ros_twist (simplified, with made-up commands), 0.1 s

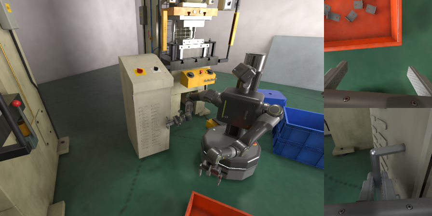R 303 -523 411, 73 -64 -26, -66 -75 0, 12. L 598 -8 358, 0 0 -100, 0 -100 0, 110. Camera 1327 127 1261, -72 -50 -49, -57 82 0

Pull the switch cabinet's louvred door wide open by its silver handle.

right_twist: {linear: {x: 0.047, y: 0.053, z: 0.000}, angular: {x: 0.02, y: 0.04, z: -0.36}}
right_gripper: {position: 0.000}
left_twist: {linear: {x: 0.001, y: 0.010, z: -0.001}, angular: {x: 0.00, y: 0.00, z: 0.01}}
left_gripper: {position: 0.110}
